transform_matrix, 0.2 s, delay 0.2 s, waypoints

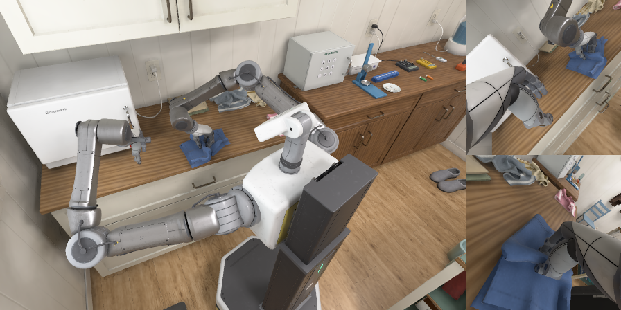R 548 -1 469, 0 0 -100, -15 -99 0, 8, tips 15 29 135, 26 53 135, 7 54 136, -11 51 131. L 494 317 637, 0 -1 -100, -85 53 0, 46, tips 14 -20 134, 25 -82 135, 7 -81 135, -11 -82 131. Base. Camera -277 522 1375, 54 -46 -71, -63 -78 3
right matrix: 0.989 -0.150 -0.002 0.548 -0.150 -0.989 0.001 -0.001 -0.002 -0.001 -1.000 0.469; gripper: 0.008; thumb: 0.015 0.029 0.135; index: 0.026 0.053 0.135; middle: 0.007 0.054 0.136; ring: -0.011 0.051 0.131
left matrix: -0.534 -0.845 -0.002 0.494 -0.845 0.534 -0.010 0.317 0.010 -0.003 -1.000 0.637; gripper: 0.046; thumb: 0.014 -0.020 0.134; index: 0.025 -0.082 0.135; middle: 0.007 -0.081 0.135; ring: -0.011 -0.082 0.131
base: 0.000 0.000 0.000

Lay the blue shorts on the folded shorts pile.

right matrix: 0.989 -0.150 -0.003 0.548 -0.150 -0.989 -0.002 -0.001 -0.003 0.002 -1.000 0.482; gripper: 0.000; thumb: 0.020 0.071 0.119; index: 0.020 0.034 0.126; middle: 0.006 0.045 0.130
left matrix: -0.534 -0.845 -0.003 0.495 -0.845 0.534 -0.010 0.317 0.010 -0.003 -1.000 0.637; gripper: 0.045; thumb: 0.013 -0.019 0.133; index: 0.025 -0.081 0.135; middle: 0.006 -0.082 0.135; ring: -0.011 -0.081 0.132
